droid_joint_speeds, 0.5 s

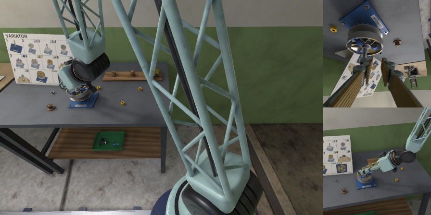R joints -11 25 136 -17 -35 15, 780 201 148, 74 31 -59, -31 94 12, 25. Torso joints 28. Base. Camera 44 164 607, 55 -40 -74, -59 -81 0

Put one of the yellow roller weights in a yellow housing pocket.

[0.25, -0.12, -0.09, -0.86, 0.07, -0.55, 0.86, 0.000, 0.000, 0.000, 0.000]
